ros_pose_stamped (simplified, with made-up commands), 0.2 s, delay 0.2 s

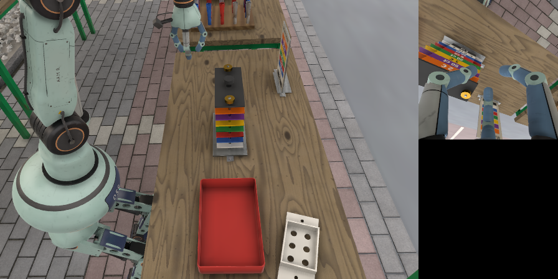R 313 284 301, 0 0 -100, 0 100 0, 43, tips 0 -29 147, 25 15 146, -25 15 146. Base. Camera 426 -593 823, -5 68 -73, 100 2 -5
pose: {position: {x: 0.3128, y: 0.2835, z: 0.3010}, orientation: {x: 0.000, y: -1.000, z: 0.000, w: 0.000}}
gripper: {position: 0.0426}
thumb: {thumb_x: 0.0000, thumb_y: -0.0293, thumb_z: 0.1465}
index: {index_x: 0.0254, index_y: 0.0146, index_z: 0.1463}
middle: {middle_x: -0.0254, middle_y: 0.0147, middle_z: 0.1465}
base: {forward: 0.0000, left: 0.0000, turn_left: 0.000}

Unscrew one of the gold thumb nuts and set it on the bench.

pose: {position: {x: 0.3125, y: 0.2837, z: 0.3011}, orientation: {x: 0.000, y: -1.000, z: 0.000, w: 0.000}}
gripper: {position: 0.0434}
thumb: {thumb_x: 0.0000, thumb_y: -0.0299, thumb_z: 0.1462}
index: {index_x: 0.0261, index_y: 0.0150, index_z: 0.1466}
middle: {middle_x: -0.0258, middle_y: 0.0151, middle_z: 0.1466}
base: {forward: 0.0131, left: -0.0291, turn_left: 0.011}
